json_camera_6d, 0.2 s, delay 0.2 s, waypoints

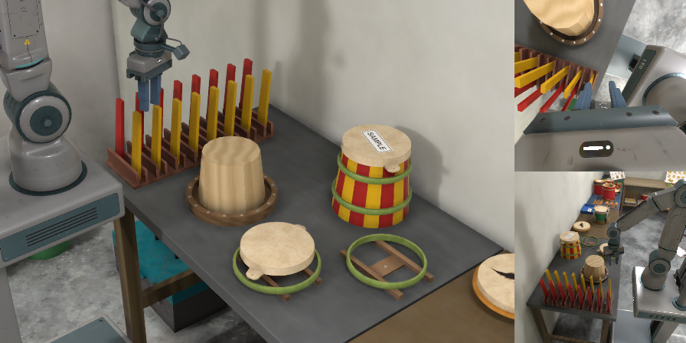R -243 -156 1745, -7 86 50, -46 42 -79, 32. Camera 1071, 1 -84 -54
{"arm": {"position": [-0.243, -0.156, 1.745], "rotation": [0.885, 0.287, -0.365, -0.459, 0.416, -0.785], "gripper": 0.032}}

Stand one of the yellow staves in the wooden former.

{"arm": {"position": [-0.281, -0.158, 1.822], "rotation": [0.603, 0.491, -0.629, -0.788, 0.243, -0.565], "gripper": 0.032}}
